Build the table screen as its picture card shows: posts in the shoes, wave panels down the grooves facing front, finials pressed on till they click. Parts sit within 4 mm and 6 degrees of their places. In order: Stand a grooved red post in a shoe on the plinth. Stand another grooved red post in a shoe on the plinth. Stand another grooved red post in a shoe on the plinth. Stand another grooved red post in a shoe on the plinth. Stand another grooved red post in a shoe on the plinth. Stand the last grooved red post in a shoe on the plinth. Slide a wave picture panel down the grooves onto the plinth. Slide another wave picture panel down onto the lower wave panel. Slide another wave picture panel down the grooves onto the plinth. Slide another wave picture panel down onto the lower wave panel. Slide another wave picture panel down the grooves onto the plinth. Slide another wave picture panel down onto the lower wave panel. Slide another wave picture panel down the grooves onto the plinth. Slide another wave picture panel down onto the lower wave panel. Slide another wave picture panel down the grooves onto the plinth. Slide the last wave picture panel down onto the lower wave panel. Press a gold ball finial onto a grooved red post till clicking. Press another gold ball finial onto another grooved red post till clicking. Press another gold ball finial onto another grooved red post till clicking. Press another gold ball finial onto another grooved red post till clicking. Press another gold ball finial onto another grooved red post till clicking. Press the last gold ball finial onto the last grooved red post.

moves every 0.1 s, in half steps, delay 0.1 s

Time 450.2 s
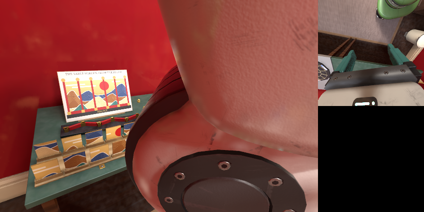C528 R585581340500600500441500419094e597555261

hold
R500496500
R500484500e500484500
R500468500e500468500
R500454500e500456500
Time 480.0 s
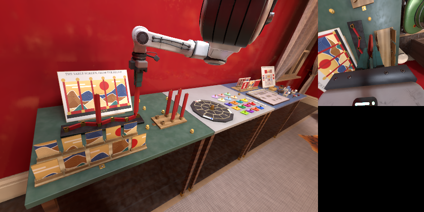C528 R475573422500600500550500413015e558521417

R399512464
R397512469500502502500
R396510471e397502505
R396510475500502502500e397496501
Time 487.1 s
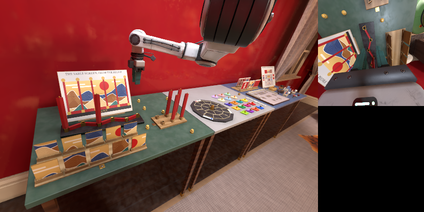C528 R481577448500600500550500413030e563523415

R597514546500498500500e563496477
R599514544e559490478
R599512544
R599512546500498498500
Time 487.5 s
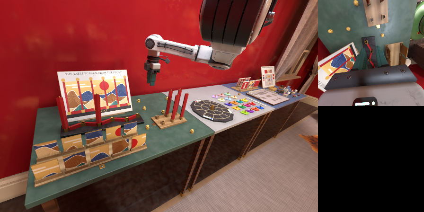C528 R502580457500600500551500414030e576522410

R597512546
R595512547502498500500
R592512543e535490482
R575518534
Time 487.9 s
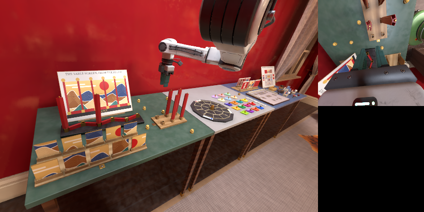C528 R523583467500600500552500414030e584521405

R548528522
R522542510
R507548503
R500544500500498500500
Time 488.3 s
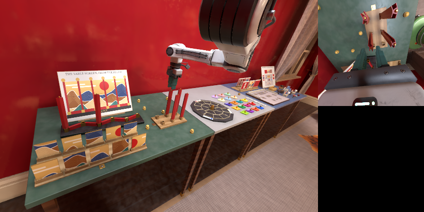C528 R532590471500600500552500414030e585524404

R500538500
R500526500
hold
hold
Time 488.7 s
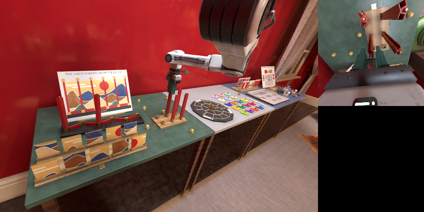C528 R532597471500600500553500415030e583527403

hold
hold
hold
R500500500500500500470
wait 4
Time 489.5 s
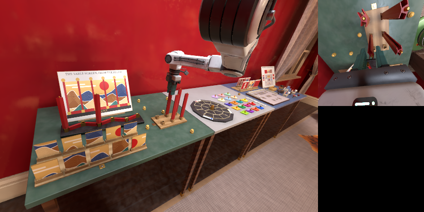C528 R532597471500600500553500415022e583527403

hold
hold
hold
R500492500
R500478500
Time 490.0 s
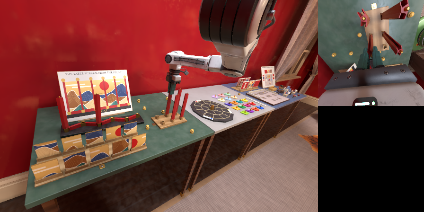C528 R532597471500600500553500415015e583527403

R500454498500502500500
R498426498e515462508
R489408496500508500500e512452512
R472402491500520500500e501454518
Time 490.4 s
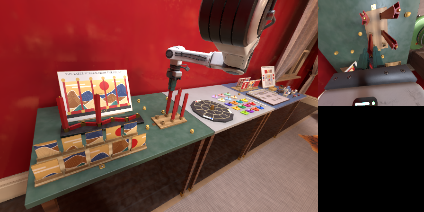C528 R531586471500600501551501414016e586520405

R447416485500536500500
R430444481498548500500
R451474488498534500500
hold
